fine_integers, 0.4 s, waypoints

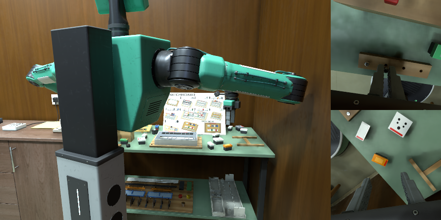R 589 -294 157, -1 0 -100, 99 -14 -1, 52. L 331 360 38, -1 0 -100, 33 -94 0, 8. Base. Camera -608 -531 459, 87 46 -20, 46 -89 -2
58872,-29381,15726,-23716,-20501,75,5229,33147,36038,3811,30958,5265,-124,800,0,0,0

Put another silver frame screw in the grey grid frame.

58831,-29400,15753,-23712,-20497,57,5229,36041,30178,9004,31060,5131,-112,0,-53,83,-6
